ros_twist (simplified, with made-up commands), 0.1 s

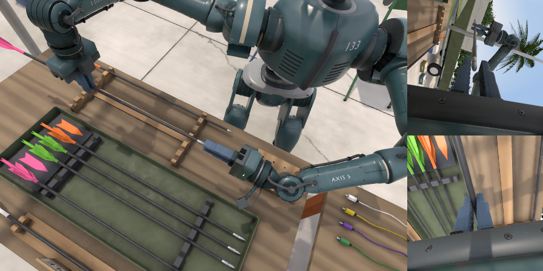R 292 -605 1018, 0 1 -100, -95 30 0, 7. L 405 -247 1021, -30 -95 0, 12 -4 99, 15. Base. Camera 664 -260 1517, -50 -1 -87, -17 98 9

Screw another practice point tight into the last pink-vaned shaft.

right_twist: {linear: {x: 0.000, y: 0.000, z: 0.000}, angular: {x: 0.00, y: 0.00, z: 0.00}}
right_gripper: {position: 0.000}
left_twist: {linear: {x: 0.000, y: 0.000, z: 0.000}, angular: {x: 0.08, y: 0.24, z: 0.01}}
left_gripper: {position: 0.002}
cmd_vel: {linear: {x: 0.000, y: 0.000}, angular: {z: 0.00}}
